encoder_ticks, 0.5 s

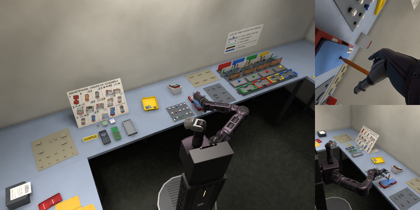R joints 118 64 -119 122 19 -54 11, 579 -258 935, 76 -59 -28, 61 79 0, 60, tips 12 -10 103, 13 87 105, 5 37 63, -9 33 55, -18 33 50. Torso joints 460. Base. Camera -699 486 2276, 67 -20 -72, -28 -96 1
3394,2771,698,3439,2259,1437,2175,60,12,-10,103,13,87,105,5,37,63,-9,33,55,-18,33,50,460,0,0,2048

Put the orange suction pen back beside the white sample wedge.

3379,2771,699,3404,2243,1475,2171,26,13,14,90,13,63,91,5,37,62,-9,33,55,-18,33,50,460,0,0,2048
